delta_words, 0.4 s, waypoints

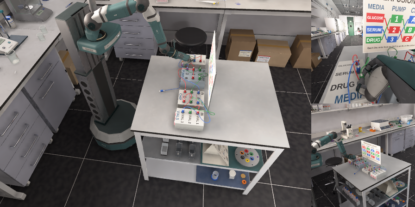R 208 1085 1361, 45 75 48, 77 -6 -64, 1, tips 18 35 106, 19 56 109, 6 46 62. Base. Camera 1173, -4 76 65, 100 5 0

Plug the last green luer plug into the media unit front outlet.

R right 1 down 1 near 4 tipnear 10 ccw 8 tipleft 8 close 1t500508496i501490494m500500500 B500500500
